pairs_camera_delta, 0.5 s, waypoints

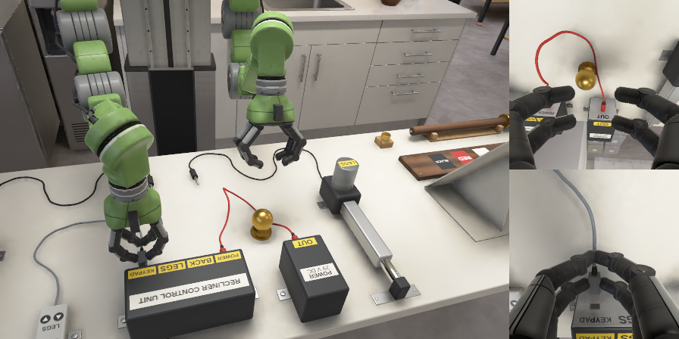R -215 149 712, -7 77 64, 95 -13 27, 0, tips 19 -4 147, 18 6 147, -18 13 146, -18 -13 145. L 31 -10 789, -1 94 35, 95 -10 29, 40, tips 18 28 131, 18 -28 131, -18 -28 131, -18 28 131. Base. Camera 630, 7 -78 -62

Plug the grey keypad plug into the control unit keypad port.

R: position x=+6 y=+13 z=-16 rotation rx=-0.6 ry=-0.4 rz=-0.4 thumb thumb_x=+0 thumb_y=+29 thumb_z=-19 index index_x=+0 index_y=-39 index_z=-28 middle middle_x=+0 middle_y=-36 middle_z=-23 ring ring_x=+0 ring_y=+36 ring_z=-22 | L: position x=+0 y=+0 z=+0 rotation rx=+0.1 ry=-0.3 rz=+0.2 grip=-1 thumb thumb_x=+0 thumb_y=+0 thumb_z=+0 index index_x=+0 index_y=+0 index_z=+0 middle middle_x=+0 middle_y=+0 middle_z=+0 ring ring_x=+0 ring_y=+0 ring_z=+0 | base forward=+0 left=+0 turn_left=+0.0
